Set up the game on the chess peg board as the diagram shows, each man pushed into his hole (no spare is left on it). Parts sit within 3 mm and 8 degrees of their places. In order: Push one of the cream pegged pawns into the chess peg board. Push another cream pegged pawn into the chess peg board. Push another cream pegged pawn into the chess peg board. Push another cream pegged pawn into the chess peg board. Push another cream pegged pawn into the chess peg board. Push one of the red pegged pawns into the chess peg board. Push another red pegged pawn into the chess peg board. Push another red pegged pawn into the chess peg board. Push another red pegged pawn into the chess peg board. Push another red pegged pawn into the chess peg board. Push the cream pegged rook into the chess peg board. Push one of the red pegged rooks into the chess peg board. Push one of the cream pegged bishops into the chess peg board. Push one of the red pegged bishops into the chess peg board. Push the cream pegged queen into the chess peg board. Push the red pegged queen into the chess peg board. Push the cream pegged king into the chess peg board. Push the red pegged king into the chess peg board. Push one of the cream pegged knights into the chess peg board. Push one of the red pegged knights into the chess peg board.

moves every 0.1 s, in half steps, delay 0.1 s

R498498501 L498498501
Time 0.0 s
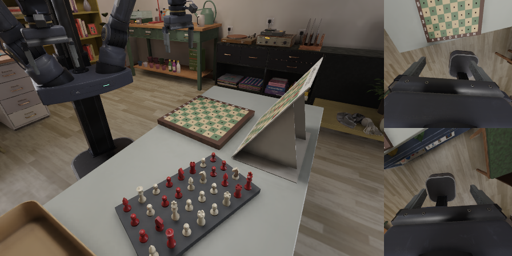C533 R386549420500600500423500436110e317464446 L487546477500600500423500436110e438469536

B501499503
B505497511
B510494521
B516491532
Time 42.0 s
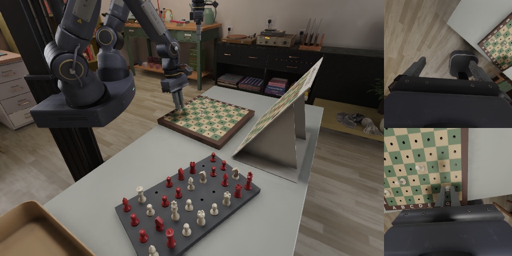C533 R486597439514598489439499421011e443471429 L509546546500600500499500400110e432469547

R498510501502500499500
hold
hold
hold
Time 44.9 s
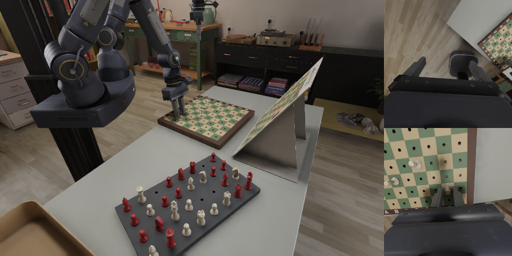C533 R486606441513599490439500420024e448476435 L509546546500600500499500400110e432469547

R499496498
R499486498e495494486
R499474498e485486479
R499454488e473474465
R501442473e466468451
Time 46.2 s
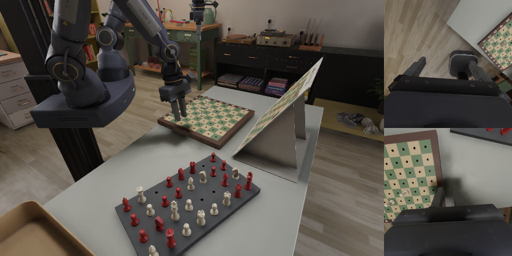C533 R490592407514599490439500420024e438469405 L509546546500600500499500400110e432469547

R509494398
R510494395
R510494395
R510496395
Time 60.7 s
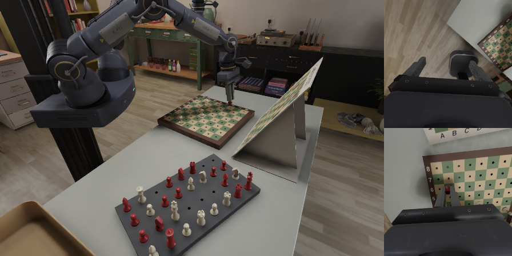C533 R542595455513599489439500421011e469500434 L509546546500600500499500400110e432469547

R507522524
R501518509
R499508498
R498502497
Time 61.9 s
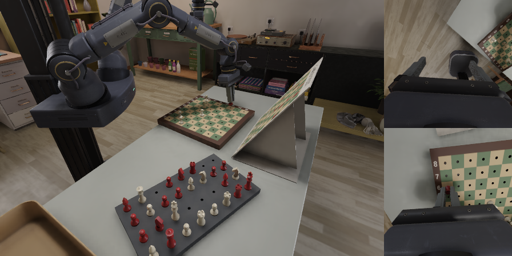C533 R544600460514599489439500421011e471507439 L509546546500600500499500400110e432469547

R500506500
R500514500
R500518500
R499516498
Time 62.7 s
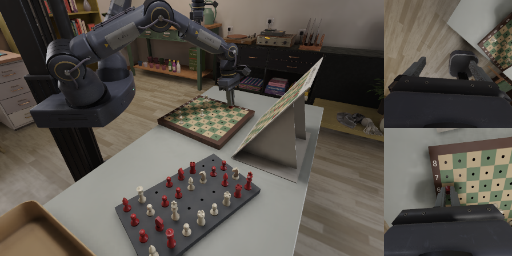C533 R544605461514599490439500421011e472510440 L508546546500600500499500400110e432469547

R499524496
hold
hold
R498512497
R499504498500500500513
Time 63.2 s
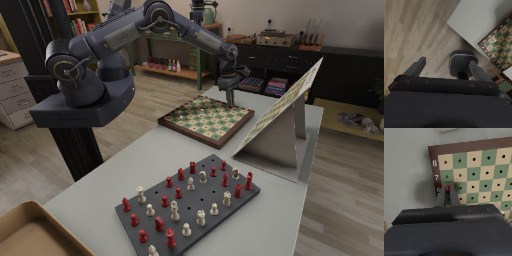C533 R544605461514598489439500421011e472511440 L508546546500600500499500400110e433469547

R499502498
hold
hold
hold
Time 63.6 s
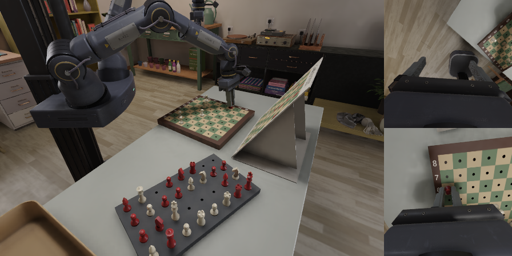C533 R544606461513599489439500421023e472511440 L509546546500600500499500400110e432469547

hold
R497494500
R497484500
R498472497
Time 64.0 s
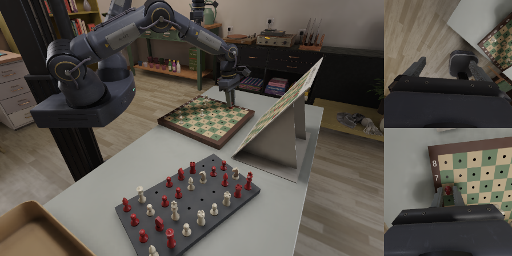C533 R544606461514598489439500421024e472510440 L509546546500600500499500400110e432469547

R496454491
R492442479
R487452446
R482472415
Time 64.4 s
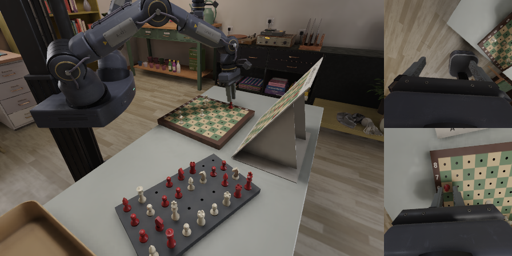C533 R544597459514598489439500420024e470504438 L509546546500600500499500400110e432469547

R478486398
R477490397
R476494400e487472433
R478494398
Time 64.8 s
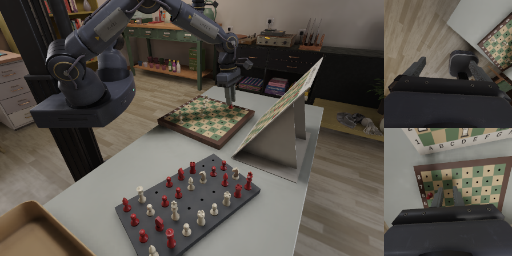C533 R540593439514598490439500420024e466495426 L509546546500600500499500400110e432469547

R477494397
R478494398
R479494400
R478494396
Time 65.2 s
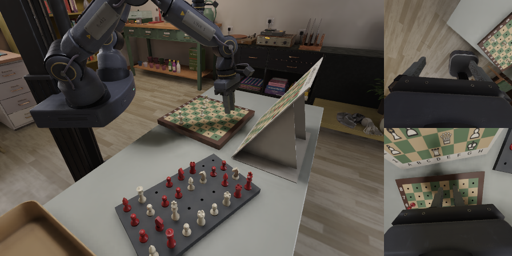C533 R535592418514599490439500420024e463489413 L509546546500600500499500400110e432469547

R476494400
R476494400
R478494398
R478494396
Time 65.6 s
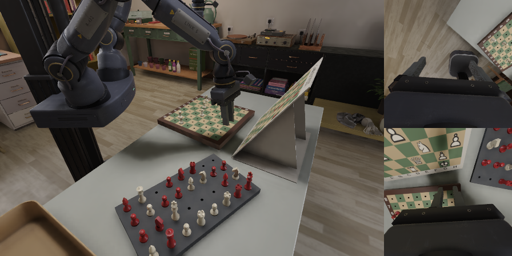C533 R530591396514599490439500420024e458487401 L509546546500600500499500400110e432469547

R477494401
R479494403
R481500413
R484508431
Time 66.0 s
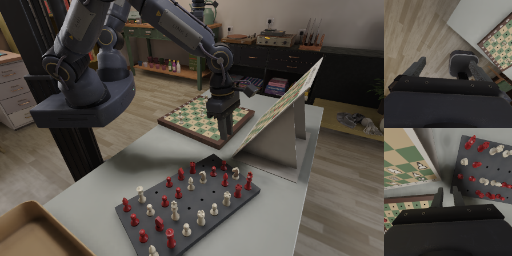C533 R526590374514599490439500420024e454487390 L509546546500600500499500400110e432469547

R490516461
R495518482
R499512496
R499504498
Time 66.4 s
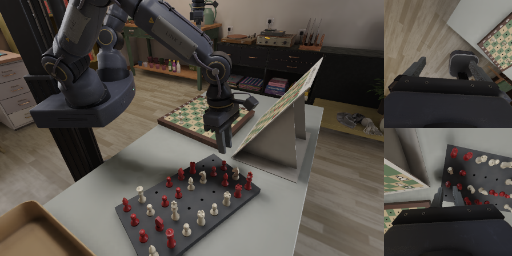C533 R524593364514599490439500420024e453489385 L509546546500600500499500400110e432469547

hold
hold
R498498501
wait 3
R498498501
R500498503
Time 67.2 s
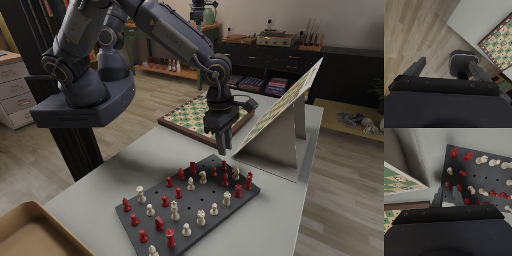C533 R524594364514599490439500421024e454490385 L509546546500600500499500400110e432469547

hold
hold
hold
R497518502
R498538504
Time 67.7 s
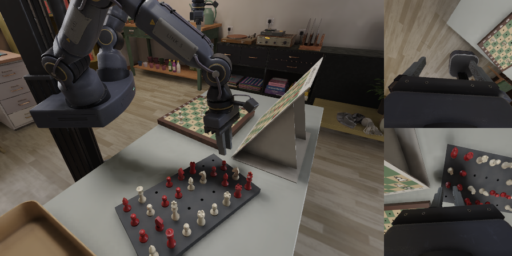C533 R524594364514599490439500421024e454490385 L509546546500600500499500400110e432469547

R497556502
R498558501
R498544501
R498526501
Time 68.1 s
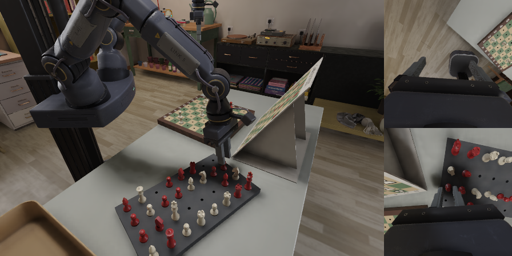C533 R524604364513599490439500421024e458495384 L509546546500600500499500400110e432469547

hold
hold
hold
R498500501500500500476
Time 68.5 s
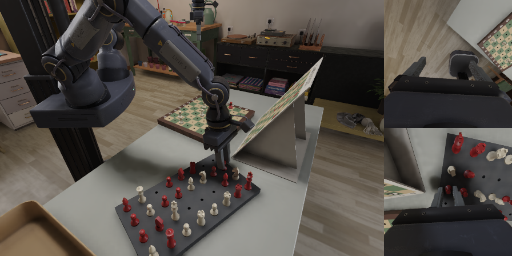C533 R524608364514599490439500421024e459497384 L509546546500600500499500400110e432469547

hold
hold
hold
hold
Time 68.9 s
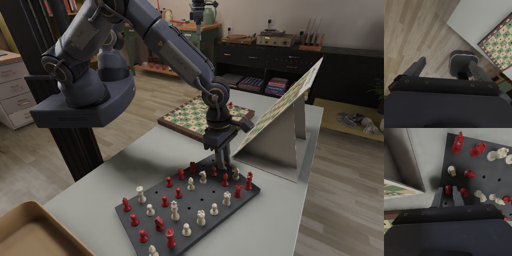C533 R524608365514599490439500421015e459497384 L509546546500600500499500400110e432469547

hold
R499490498
R499478498
R499466513
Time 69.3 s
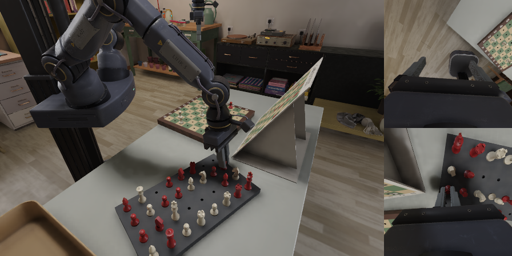C533 R524607364514599489439500421011e459497384 L509546546500600500499500400110e432469547

R501458536
R503460564
R506476589
R507490607e509486552
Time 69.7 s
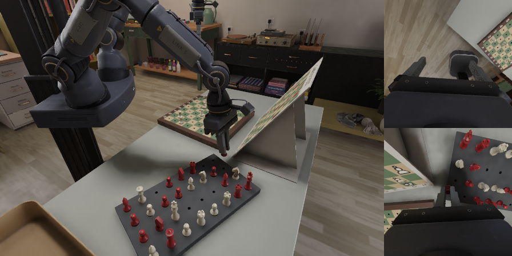C533 R525599374514598490439500421011e457491388 L509546546500600500499500400110e432469547

R507494612
R506492610
R506492610
R507492607
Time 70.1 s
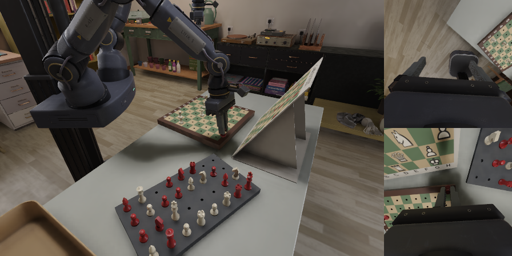C533 R527598398514598489439500421011e459488401 L509546546500600500499500400110e432469547

R507492612
R508492609
R506494610
R506492610
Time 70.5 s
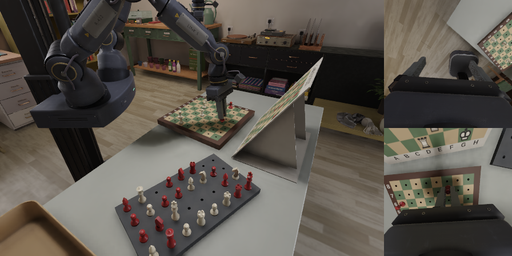C533 R529597421513599489439500421011e462488414 L509546546500600500499500400110e432469547

R507492612
R508492609
R506492610
R506500596
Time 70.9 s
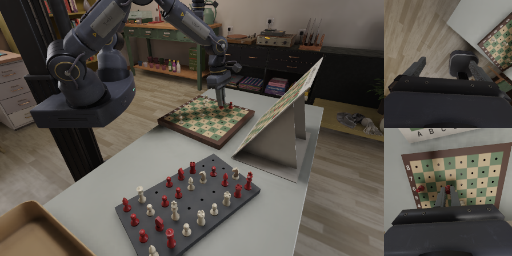C533 R531595445513599489439500421011e463490428 L509546546500600500499500400110e432469547

R506516571
R503524542
R499520516
R500512503
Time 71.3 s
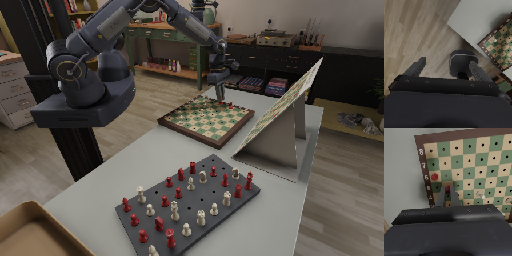C533 R532599459513599489439499421011e465496439 L509546546500600500499500400110e432469547

hold
hold
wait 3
R497498495
hold
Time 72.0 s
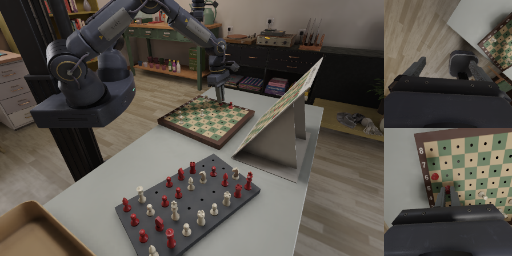C533 R532600459514599489439500421011e465497439 L509546546500600500499500400110e432469547

hold
hold
R498508501
R500518503
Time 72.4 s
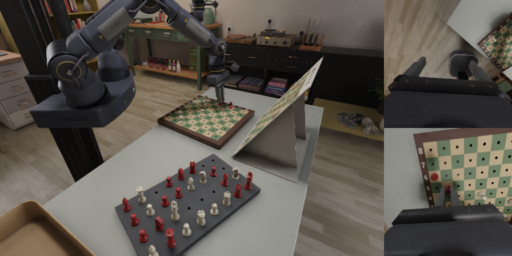C533 R532600459514599489439500421011e465496439 L509546546500600500499500400110e432469547

R498520501
R499518498
R499516498
R499516498
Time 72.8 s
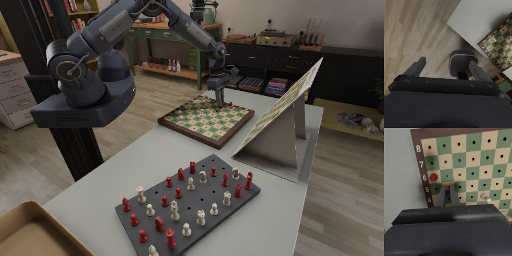C533 R532605459514599489439500421011e467499440 L509546546500600500499500400110e432469547

R498520497
R499524496
R499522496
R499522496500500500500
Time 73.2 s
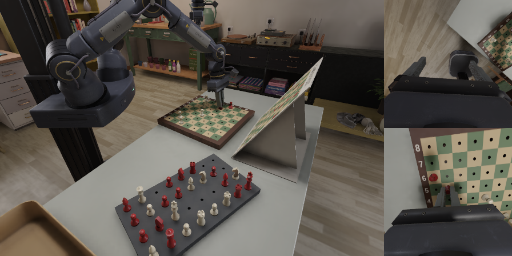C533 R532606459514598490439500421011e467500440 L508546546500600500499500400110e432469547

hold
hold
R499512498
R499504498498500501513
R497502500
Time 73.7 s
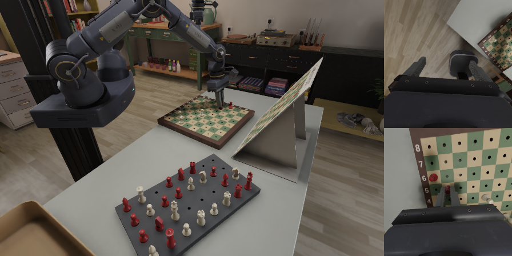C533 R532606459514598490439500421011e467500440 L509546546500600500499500400110e433469547

hold
hold
hold
hold
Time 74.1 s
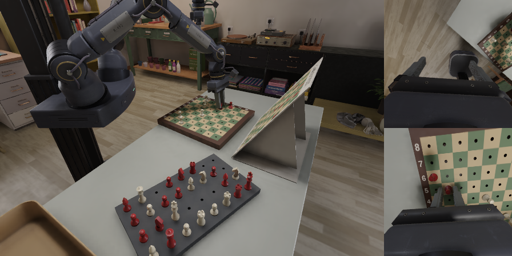C533 R532606460514598489439500420024e467500441 L509546546500600500499500400110e432469547

R499496498
R499486498e501496487
R498472497e497486485
R496452488e489472484
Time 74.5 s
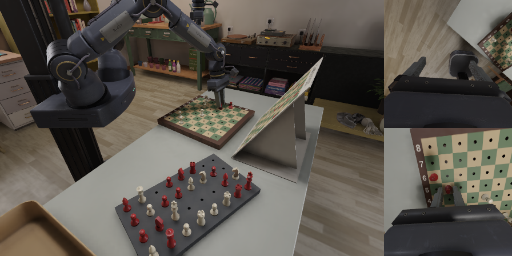C533 R532603459514598489439500421024e467498439 L509546546500600500499500400110e432469547

R494440475
R489450442
R484472411
R482486393
